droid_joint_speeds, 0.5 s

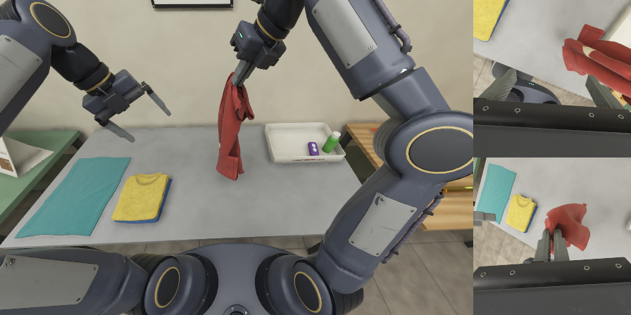R joints -15 27 39 48 -21 93 14, 474 -2 521, 23 47 -85, 50 -81 -31, 5. L joints -7 -1 0 77 -2 95 37, 393 241 439, 15 -32 -94, 51 -79 35, 110. Torso joints 500. Base. Head 0 50. Camera 49 1 709, 64 0 -77, 0 -100 0

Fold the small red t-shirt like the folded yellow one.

[-0.14, 0.13, -0.14, -0.20, 0.02, 0.27, 0.57, 0.97, 0.07, -0.04, -0.07, 0.02, 0.24, -0.05, 0.33, 0.05, 0.000, 0.000, 0.000, 0.000, 0.00, 0.00]
